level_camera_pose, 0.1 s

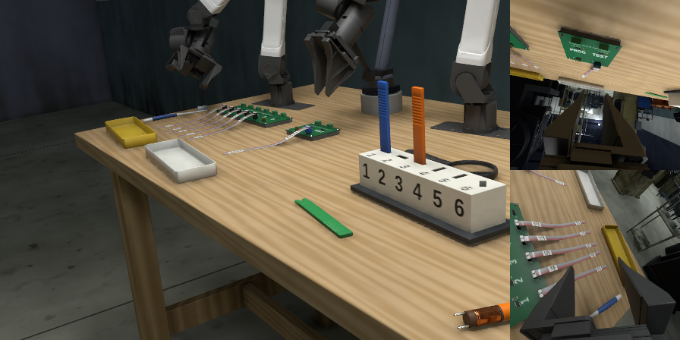R -178 215 1562, -26 55 -80, -78 -60 -16, 75. L 127 237 1292, -66 64 -40, 52 0 -86, 34. Camera 334, -3 30 95, 100 10 0
R455554641474555420422440484075 L532559573434564460552500414034

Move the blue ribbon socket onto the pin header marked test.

done
